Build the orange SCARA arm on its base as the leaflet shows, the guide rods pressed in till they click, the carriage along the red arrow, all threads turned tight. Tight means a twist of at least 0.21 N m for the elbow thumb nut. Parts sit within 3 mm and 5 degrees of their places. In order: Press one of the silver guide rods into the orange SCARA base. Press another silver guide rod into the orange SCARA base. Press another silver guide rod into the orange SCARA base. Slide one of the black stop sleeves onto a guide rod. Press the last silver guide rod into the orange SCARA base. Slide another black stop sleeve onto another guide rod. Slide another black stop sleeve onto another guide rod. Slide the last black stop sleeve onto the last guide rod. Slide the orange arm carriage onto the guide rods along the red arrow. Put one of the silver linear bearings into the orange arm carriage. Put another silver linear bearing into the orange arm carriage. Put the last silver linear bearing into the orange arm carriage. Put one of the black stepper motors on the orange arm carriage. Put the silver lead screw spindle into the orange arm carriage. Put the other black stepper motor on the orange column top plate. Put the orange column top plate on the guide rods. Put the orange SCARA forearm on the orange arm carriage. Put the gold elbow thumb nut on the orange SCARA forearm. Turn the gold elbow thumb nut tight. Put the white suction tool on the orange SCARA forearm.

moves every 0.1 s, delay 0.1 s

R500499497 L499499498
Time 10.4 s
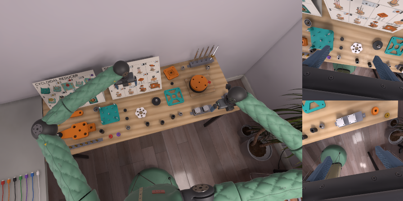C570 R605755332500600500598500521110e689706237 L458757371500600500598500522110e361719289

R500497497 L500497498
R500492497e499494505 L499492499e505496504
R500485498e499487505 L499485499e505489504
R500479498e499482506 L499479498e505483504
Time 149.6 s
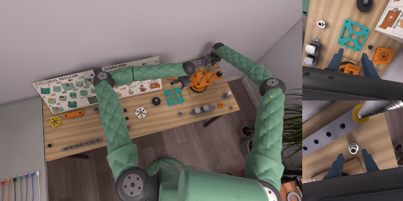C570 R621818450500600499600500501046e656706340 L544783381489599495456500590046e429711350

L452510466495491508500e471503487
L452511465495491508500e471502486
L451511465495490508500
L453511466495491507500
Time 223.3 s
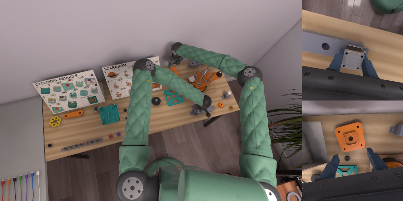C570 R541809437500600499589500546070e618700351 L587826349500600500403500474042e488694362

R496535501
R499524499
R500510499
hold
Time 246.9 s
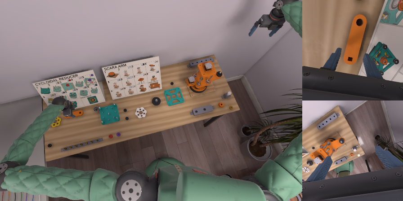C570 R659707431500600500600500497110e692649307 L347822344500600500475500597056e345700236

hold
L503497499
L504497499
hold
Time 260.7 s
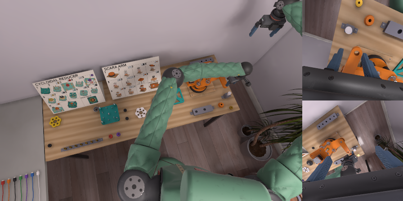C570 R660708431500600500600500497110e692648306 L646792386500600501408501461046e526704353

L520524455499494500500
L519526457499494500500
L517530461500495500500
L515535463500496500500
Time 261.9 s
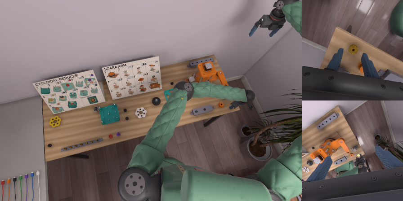C570 R660708431500600500600500497110e691648307 L659824359500600500414500450046e541723344

hold
hold
L498505499
L497512499499501499500
L497515498
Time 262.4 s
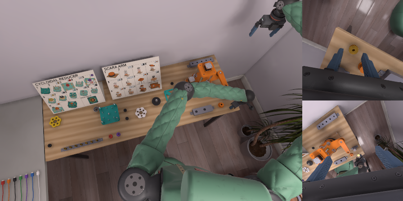C570 R660708431500600500600500497110e691648307 L659826358500600500413500450046e541725343

L498514499
L499511499
L499508499
L499504499
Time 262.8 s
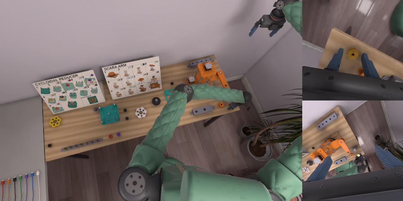C570 R660708431500600500600500497110e691648307 L659832358500600499413500451046e542728342

hold
hold
L499497499501500500460
L499498499501500500460
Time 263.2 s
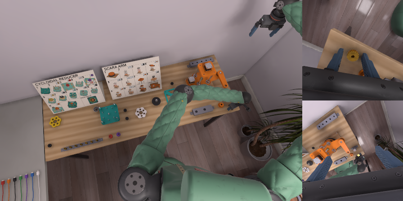C570 R660707431500600500600500497110e691648307 L659833358500600499413500451046e542728342

L499498499500500500460
L499498499500500500468
hold
hold
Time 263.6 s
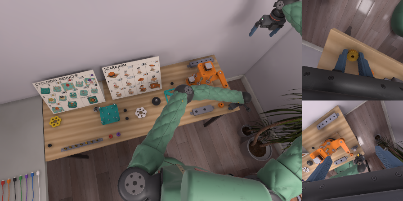C570 R660708431500600500600500497110e691648307 L659833358500600500413500451026e542728342

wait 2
L498489499
L498478499
L499464500
L498455501
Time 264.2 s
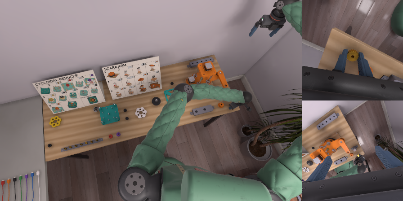C570 R660708431500600500600500497110e691648307 L658828358500600500413500451026e540724344

L496449506500499500500
L493449512499498500500
L489452521499497500500
L486458529500497500500
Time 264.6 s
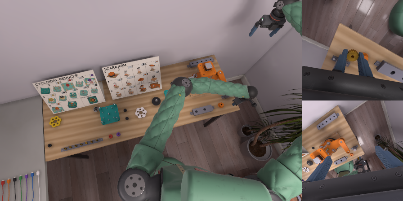C570 R660707431500600500600500497110e691648307 L657807362500600500414500449026e535712349

L483464536500496500500
L480470541500495500500
L480475542500494500500
L479477545500493500500
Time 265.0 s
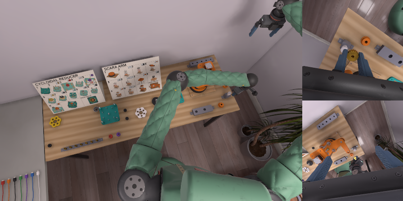C570 R660708431500600500600500497110e692648307 L650794378500600500417500444026e528705353

L478481545500493500500
L477484547501493500500
L478487547501493500500
L478490546500494500500
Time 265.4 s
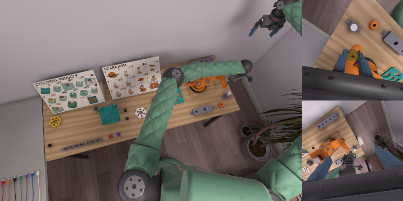C570 R660708431500600500600500497110e692648306 L641787398500600500424500435026e523703354

L478495544500494500500
L480500540501495500500
L487506525501497500500
L492508513
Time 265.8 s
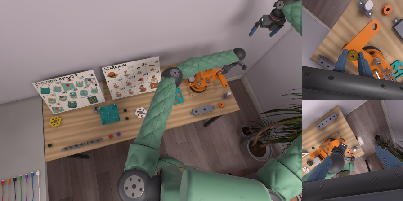C570 R660708431500600500600500497110e692648306 L633786416500600499429500430026e523704354

L496506503
L498500500
hold
hold
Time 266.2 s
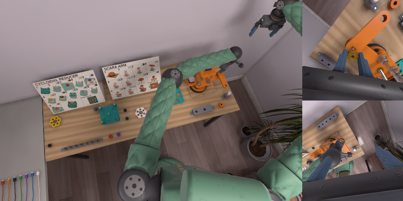C570 R660708431500600500600500497110e692648306 L632789418500600500429500429026e524706354

hold
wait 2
L500498498
hold
L499498498
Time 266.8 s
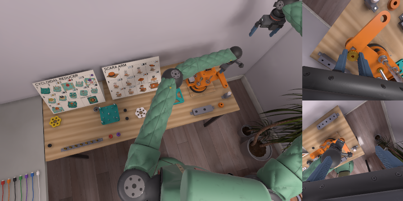C570 R660708431500600500600500497110e692648306 L632789418500600500429500429026e524706354

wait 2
L498499499
L497501499
L497503498
L498503498
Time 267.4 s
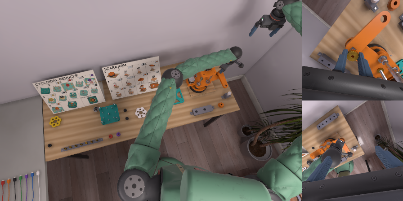C570 R660708431500600500600500497110e692648306 L632790418500600500429500429026e524706354

L499503499
L499503499
L498504498
L498503498
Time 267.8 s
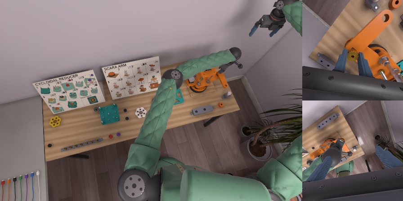C570 R660708431500600500600500497110e692648306 L632792418500600500429500429026e524708354

L499503498
L499503498
L499504498
L499503499
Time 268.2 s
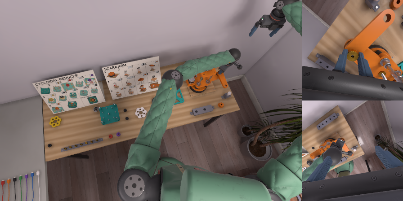C570 R660708431500600500600500497110e692648306 L632794418500600500429500429026e525709353

L498498498
hold
L498498499
R498498498
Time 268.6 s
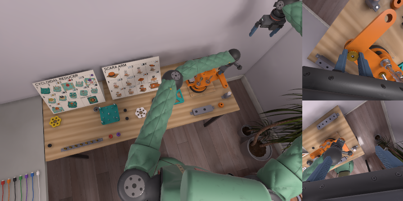C570 R660708431500600500600500497110e692648306 L632794418500600500429500429026e524709354

hold
hold
L498498499500503500506
L498498499500521500500
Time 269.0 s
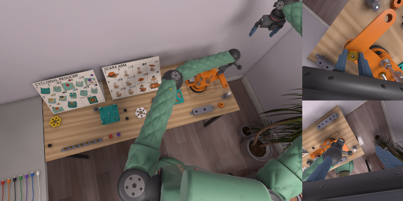C570 R660708431500600500600500497110e692648306 L632794418500600500429500430026e524709354

L498498499500541500500
L498498499501552500500
L499498499501553499500
L499498499500553499500
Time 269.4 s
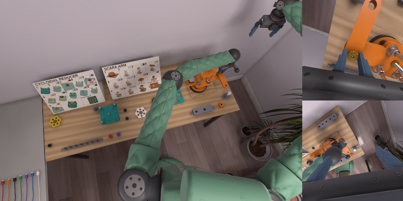C570 R660708431500600500600500497110e692648306 L632794418500600500402500481027e524709353

L499498498500553500500
L499498498501554500500
L499498498501553499500
L498498499500554499500
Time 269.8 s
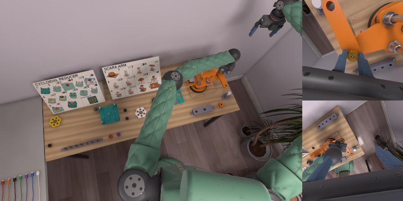C570 R659708431500600500600500497110e692648306 L632795418500600500416500554027e524710353

L498498499500554499500
L499498499500553499500
L499497498500553499500
L499497498500553499500
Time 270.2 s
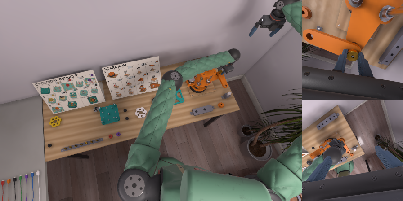C570 R660708431500600500600500497110e692648306 L632795418500600499479501598027e524711353

L499498498500553500500
L499498498500552500500
L499497498500553500500
L498497499500554499500
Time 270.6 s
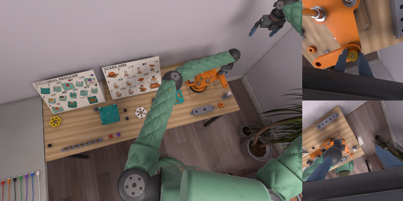C570 R660708431500600500600500497110e692648306 L632795418500600499552501585027e524711353

L498497499500555499500
L498498499500554500500
L499498499501554500500
L499498499501553499500
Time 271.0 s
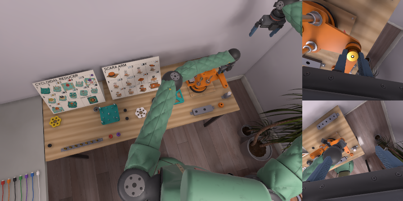C570 R660708431500600500600500497110e692648306 L632795418500600499599500514027e525711353

L498497499500554499500
L498497499500553500500
L498498498501549500500
L498498498501531500500
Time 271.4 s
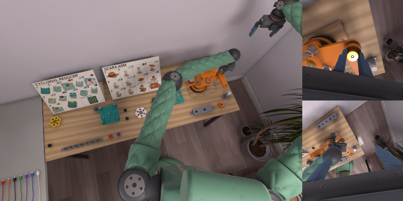C570 R660708431500600500600500497110e692648306 L632794418500600499586500449027e524711353

L498497499500512500500
hold
L498497498500500500500
hold
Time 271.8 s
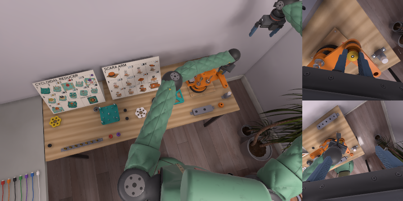C570 R660708431500600500600500497110e692648306 L632794418500600500575500434027e524711353

hold
L498498498500500500511
hold
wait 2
L499498499
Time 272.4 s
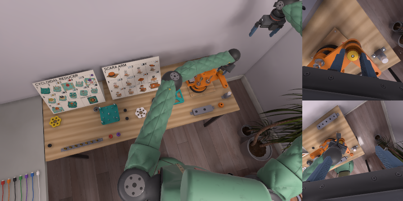C570 R659707431500600500600500497110e692648306 L632794418500600500575500433038e524711353

L498499500
hold
hold
L498498499
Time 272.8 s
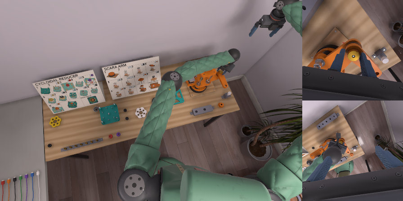C570 R660708431500600500600500497110e692648306 L631795418500600500575500434038e524712353

hold
hold
L499498498501479500500
L499498498501457501500
L498498498500447501500
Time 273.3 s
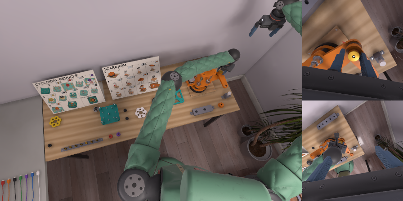C570 R659708431500600500600500497110e692648306 L631795418499600500591501458038e524711353

L498498498500445500500
L498498499500445500500
L499498499500446500500
L499498498500447500500
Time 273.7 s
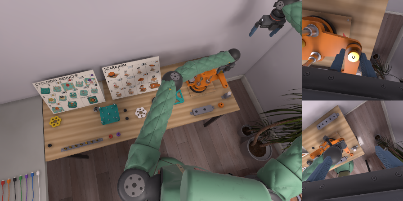C570 R660708431500600500600500497110e692648306 L631795418499600499594501535038e525711353

L499498498500446500500
L499497499500447500500
L499498499500447500500
L498498498501446500500
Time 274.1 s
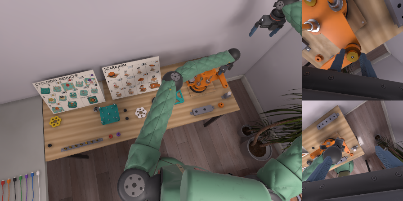C570 R660708431500600500600500497110e692648306 L631795418499600499541502591038e525712353

L498498498501447500500
L498497499500446500500
L499498499500445500500e520505493
L499498498500445501500
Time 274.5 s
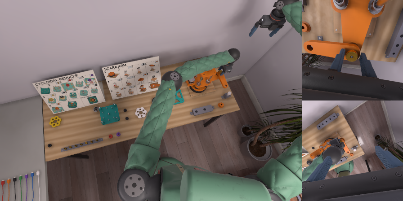C570 R659708431500600500600500497110e692648306 L631795418500600499465501594038e524711353

L499497498500447500500
L499498499500447500500
L498498499500447500500
L499498498500446500500
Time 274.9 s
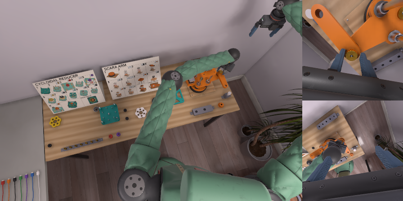C570 R660708431500600500600500497110e692648306 L632795418501600499409501543038e524710353

L498498499500445500500
L499498499500446501500
L499498499500447501500
L499498498500447500500
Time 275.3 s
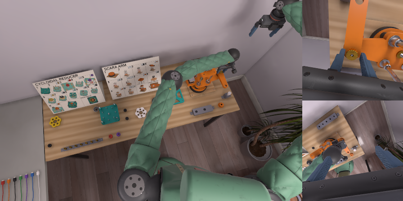C570 R659708431500600500600500497110e692648306 L632795418500600499406500465038e524710353

L498498498500447500500
L498497499500445500500
L499497499500446500500
L499498499500445500500
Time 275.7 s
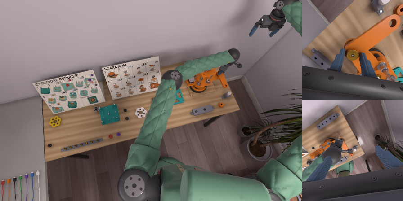C570 R659708431500600500600500497110e692648306 L631795419501600500468500405038e524709354

L499498498500449501500
L498498498500468501500
hold
hold
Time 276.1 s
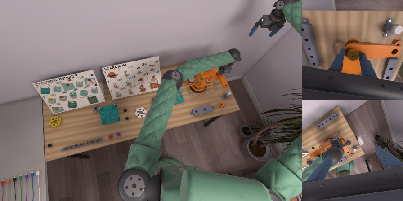C570 R660708431500600500600500497110e692648306 L631795418500600500506500400038e524709354

L499498499500500499485
hold
hold
hold
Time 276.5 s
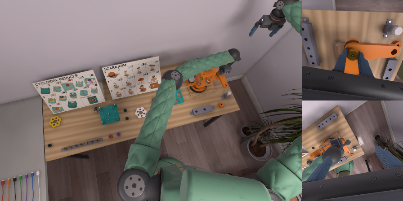C570 R660708431500600500600500497110e692648306 L631795419501600500506500400027e524709354

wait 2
L499498498500522500500
L499498498501544500500
L498498498501554500500
L498498499501555500500
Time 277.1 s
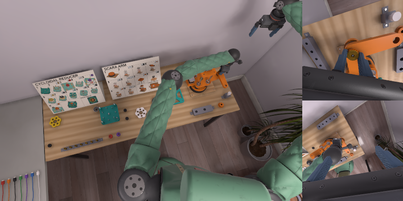C570 R660708431500600500600500497110e692648306 L632795418500600500457500410027e524709354

L498498499501554500500
L498498499501554500500
L498498498500554500500
L498498498500554500500
